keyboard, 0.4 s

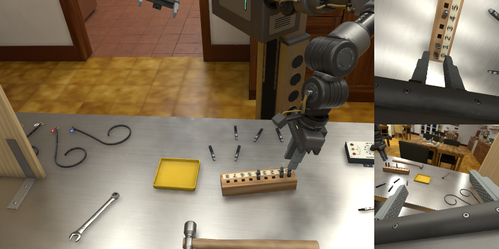R -144 468 1205, -4 7 -100, -92 -40 1, 110. L 201 672 647, -26 97 -1, -3 0 100, 26. Camera 771, -6 63 77, 100 9 0

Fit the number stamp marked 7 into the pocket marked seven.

L> d1 f20 w1
